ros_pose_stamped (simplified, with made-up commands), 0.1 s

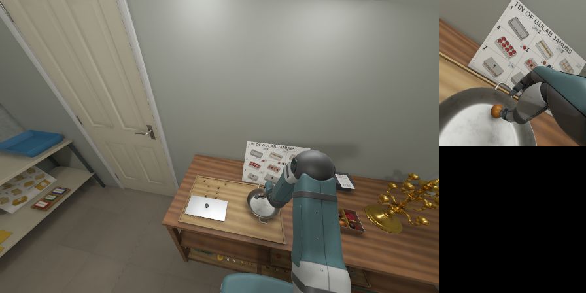R 617 29 82, 23 11 -97, 97 -12 22, 21, tips 15 22 124, 15 72 125, 6 44 74. Base. Camera 24 191 890, 76 16 -63, 21 -98 0
pose: {position: {x: 0.6174, y: 0.0288, z: 0.0822}, orientation: {x: 0.740, y: 0.660, z: 0.123, w: 0.037}}
gripper: {position: 0.0206}
thumb: {thumb_x: 0.0151, thumb_y: 0.0221, thumb_z: 0.1243}
index: {index_x: 0.0151, index_y: 0.0720, index_z: 0.1254}
middle: {middle_x: 0.0061, middle_y: 0.0435, middle_z: 0.0744}
base: {forward: 0.0000, left: 0.0000, turn_left: 0.000}

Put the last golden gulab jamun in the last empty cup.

pose: {position: {x: 0.6181, y: 0.0321, z: 0.0583}, orientation: {x: 0.738, y: 0.663, z: 0.123, w: 0.036}}
gripper: {position: 0.0212}
thumb: {thumb_x: 0.0152, thumb_y: 0.0214, thumb_z: 0.1242}
index: {index_x: 0.0150, index_y: 0.0726, index_z: 0.1254}
middle: {middle_x: 0.0061, middle_y: 0.0436, middle_z: 0.0746}
base: {forward: 0.0001, left: 0.0000, turn_left: 0.000}
